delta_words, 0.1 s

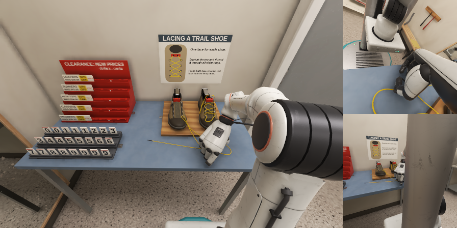R 201 590 378, -1 100 0, -67 -1 -74, 7, tips 24 46 155, 25 87 156, 10 62 96, -14 58 86, -31 56 77. Base. Camera 587, 0 63 78, 100 0 0

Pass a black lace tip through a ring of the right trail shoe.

R left 2 up 2 away 2 open 1t500500500i499503501m499498507r500497505l501500505
